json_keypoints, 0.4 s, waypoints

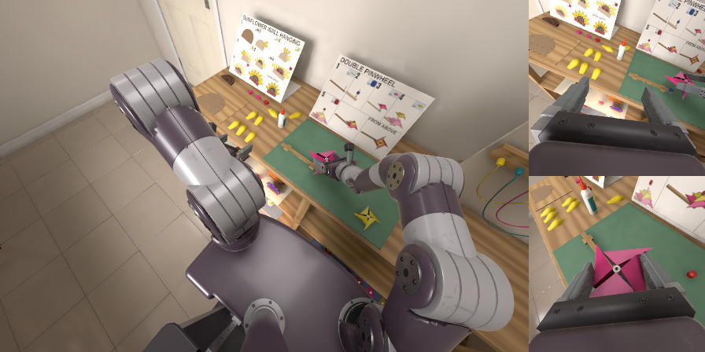R 511 121 104, 48 65 -59, 81 -59 0, 82. L 288 392 222, 86 12 -50, 16 -99 4, 94. Base. Camera -7 42 796, 38 29 -88, 61 -79 0
{"right": {"points": [453.7, 42.5, 174.6, 469.6, 150.9, 103.8, 552.2, 90.8, 104.0]}, "left": {"points": [185.1, 377.1, 282.0, 297.4, 335.3, 224.6, 278.8, 447.7, 219.6]}, "base": [0.0, 0.0, 0.000]}

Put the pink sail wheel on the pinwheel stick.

{"right": {"points": [454.0, 42.6, 167.3, 472.2, 149.6, 96.7, 550.5, 92.5, 96.9]}, "left": {"points": [185.1, 377.1, 281.8, 297.4, 335.4, 224.5, 278.9, 447.7, 219.6]}, "base": [-0.1, 0.0, 0.001]}
